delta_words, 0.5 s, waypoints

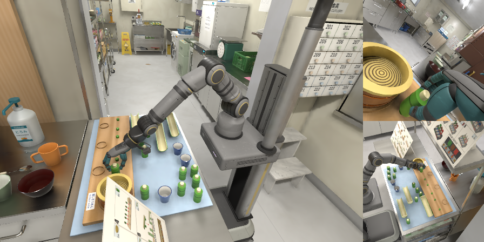R -226 569 525, -16 98 -11, -92 -19 -35, 26, tips 13 17 105, 18 57 105, 4 55 105. Base. Camera 651, 3 54 84, 100 -6 0

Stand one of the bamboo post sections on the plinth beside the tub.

R down 16 near 1 tipaway 0 close 15t501510498i500493498m500497499 B500500500
